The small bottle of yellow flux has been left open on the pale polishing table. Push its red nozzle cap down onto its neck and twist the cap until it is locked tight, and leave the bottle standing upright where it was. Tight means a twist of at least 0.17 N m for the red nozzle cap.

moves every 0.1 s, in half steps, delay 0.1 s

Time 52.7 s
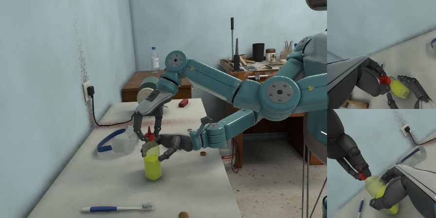C518 R482595428436516425424497564053t515512625i521580626m504579625e588581491 L481579427499600500582501557023t515474625i523435625m506437625e564551406

Rt500504500i500495500m500495500
Rt500504500i500495500m500495500
Rt500504500i500494500m500495500
Rt500505500i500499500m500500499
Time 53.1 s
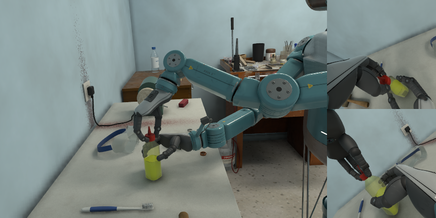C518 R482595428436516425424497564043t516516625i521574626m504574626e588581490 L481579427500600500582500557023t515474625i523435625m506437625e564549407

Rt500505499i500497499m500499499 L500502500t502484496i499507499m499507498
Rt500515497i500491498m500495498 L500506500t502479494i499510498m499509497
Rt501524494i500484496m500491498 L500506500500520500500i499510497m500509496
Rt502528493i499481495m500489497 L500506500500556500500t502477493i499512496m500510496
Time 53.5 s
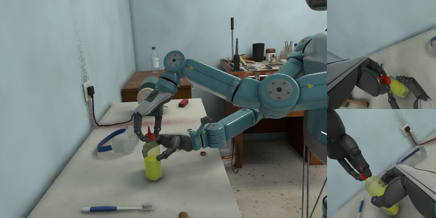C518 R482595428436516425423497564040t516519624i521574625m504573625e588581490 L481579427500600500583500556021t515473624i524436625m506438625e564549407

Rt502528493i499479495m500488497 L499506499499586499500t502474492i498513496m500511496
L499506499499598499500t503471490i498514496m499512495
Rt502528492 L500506500501598499500t503470489i497514495m499513494
Rt502529492i500481495 L499506499501598499500
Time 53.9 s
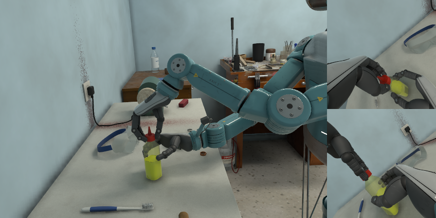C518 R482595428436516425424497564038t515519624i521572625m504572625e588580491 L481579427500600499600500501020t516473624i525436625m505439625e565556396

L499506499501598499500
L499506501500600500500
L499504501500578500500t501485496i499508498m501506498
L501500501500540500500t499500500i500501500m500500501
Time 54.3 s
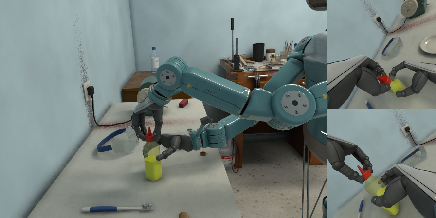C518 R482595428436516425424497564038t515519624i521572625m504572625e588580490 L481579427500600499578500438020t517473624i524436625m505439625e564552392

L501498501501508499500t499501500i500499500m500499500
L501498501501488499500t499501500i500499500m499499500
L500498500500464500500t500501500i500498500m500498500
L500500500499436501500t500502500i500497500m500497500
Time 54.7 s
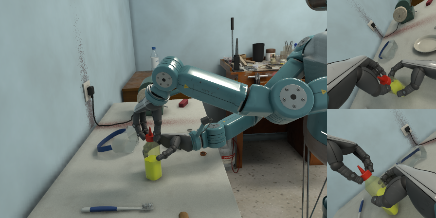C518 R482595428436516425423497564038t515519624i521572625m504572625e588581490 L481579427501600500576499435025t516476625i524434626m505437626e564549393

L500500500499418501500t500506499i500493499m501490499
L500500500501410501500t499505500i500495500m501492500e504520504
L500498503501408501500t499502500
L500500500500408500500
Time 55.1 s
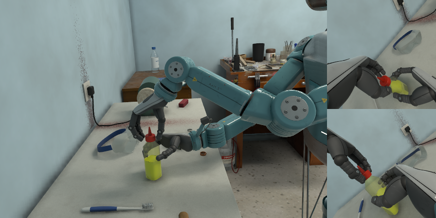C518 R482595428436516425424496564038t515519624i521572625m504572625e588580490 L481579427500600500599500488038t516481625i524428625m506428625e565556392

L499500501500408500500t500492500i500505500m501505500
L500500500500408500500i500506500
L501498501499424501500t500493500i500506500m500505500
L501498501499448501500t500500499i500506500m500505500e499458545
